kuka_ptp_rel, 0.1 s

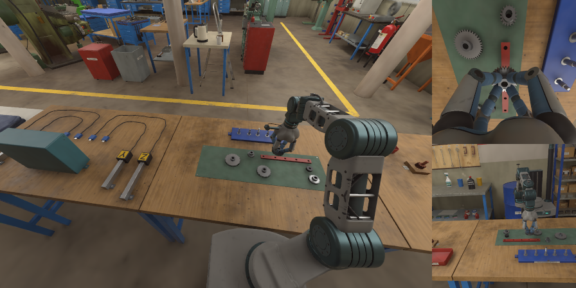R joints 67 -71 31 84 0 66 52, 564 -125 93, -1 0 -100, 66 -75 0, 19, tips 0 -18 157, 20 0 156, 0 19 157, -18 0 157. Torso joints 589. Base. Camera 19 169 697, 67 5 -74, 7 -100 0

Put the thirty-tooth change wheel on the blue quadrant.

PTP_REL {A1 -3.49, A2 2.10, A3 1.89, A4 -3.19, A5 0.01, A6 1.30, A7 1.37}
GRIP(4.1)
